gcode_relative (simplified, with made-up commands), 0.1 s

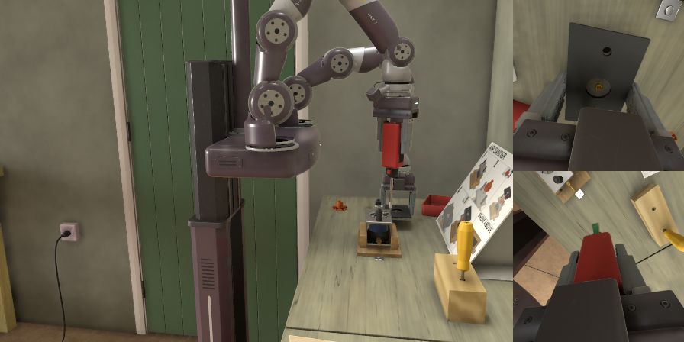R 350 -129 322, -2 0 -100, 89 -45 -1, 46. L 387 247 48, -1 0 -100, -100 -2 1, 80. Base. Camera 289 -1278 518, -23 95 -22, 97 23 -3

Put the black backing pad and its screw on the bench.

T1 G91 G1 X-0.4 Y0.1 Z-0.2 A0.1 B-0.2 C7.1 S36.1
T2 G91 G1 X0.1 Y0.2 Z-7.5 A0.0 B0.0 C0.0 S69.5
